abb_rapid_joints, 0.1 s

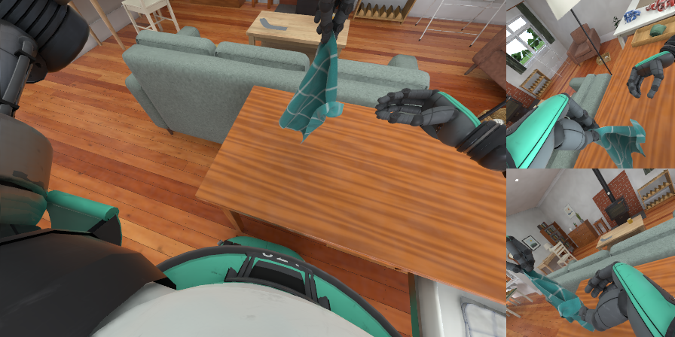R joints -5 82 -4 123 150 -14 2, 469 -170 1015, 8 96 -26, 100 -8 0, 23, tips 15 28 125, 21 66 125, 4 66 125, -13 67 122, -27 68 109. L joints 104 34 -74 98 87 -68 20, 517 -18 1120, 2 -10 -99, -67 73 -9, 0, tips 14 -40 125, 21 -51 126, 4 -51 126, -13 -47 121, -27 -49 110. Torso joints 242. Base. Head 15 54. Camera 123 19 1276, 46 15 -87, 26 -97 -3
T_ROB_R: MoveAbsJ [-5.5,81.8,-3.6,123.4,150.4,-13.6,2.0], vmax, fine, tool0;
T_ROB_R: g_MoveTo 23.3;
T_ROB_R: Set_thumb [14.9,27.6,124.5];
T_ROB_R: Set_index [21.1,65.8,125.2];
T_ROB_R: Set_middle [4.2,66.0,125.1];
T_ROB_R: Set_ring [-12.8,66.5,121.7];
T_ROB_R: Set_little [-27.5,68.5,109.0];
T_ROB_L: MoveAbsJ [103.7,33.8,-74.3,98.0,87.3,-67.7,20.2], vmax, fine, tool0;
T_ROB_L: g_MoveTo 0.0;
T_ROB_L: Set_thumb [13.8,-40.3,125.4];
T_ROB_L: Set_index [21.2,-51.4,125.9];
T_ROB_L: Set_middle [4.2,-50.8,125.5];
T_ROB_L: Set_ring [-12.9,-47.2,121.4];
T_ROB_L: Set_little [-27.1,-49.0,109.7];
Set_torso [242.3];
Set_base [0.0,0.0,0.0];
Set_head [15.1,54.0];

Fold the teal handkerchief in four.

T_ROB_R: MoveAbsJ [3.7,82.8,-11.3,123.2,148.4,-14.5,5.0], vmax, fine, tool0;
T_ROB_R: g_MoveTo 23.4;
T_ROB_R: Set_thumb [15.3,27.3,123.9];
T_ROB_R: Set_index [21.1,66.2,125.2];
T_ROB_R: Set_middle [4.2,66.1,125.1];
T_ROB_R: Set_little [-27.5,68.3,109.0];
T_ROB_L: MoveAbsJ [102.6,32.7,-72.7,94.8,91.4,-68.2,10.7], vmax, fine, tool0;
T_ROB_L: Set_thumb [16.8,-63.2,116.7];
T_ROB_L: Set_index [19.8,-38.7,121.1];
T_ROB_L: Set_middle [4.7,-45.7,123.3];
T_ROB_L: Set_ring [-12.8,-47.5,121.3];
T_ROB_L: Set_little [-27.0,-49.0,109.7];
Set_base [0.0,0.2,0.0];
